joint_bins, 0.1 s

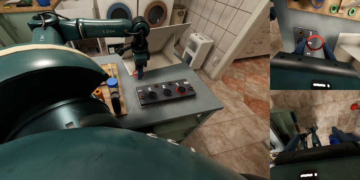R joints 0 122 12 124 -58 81 -122, 327 -336 294, 1 -1 -100, -38 -92 1, 110. L joints 81 81 -83 116 -92 89 4, 375 379 148, 0 0 -100, 52 86 0, 57. Torso joints 435. Base. Head 50 49. Camera 79 59 520, 42 50 -76, 76 -65 0

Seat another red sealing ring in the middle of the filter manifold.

128 128 128 128 128 128 128 255 134 113 121 122 128 126 123 127 128 128 128 128 128 128
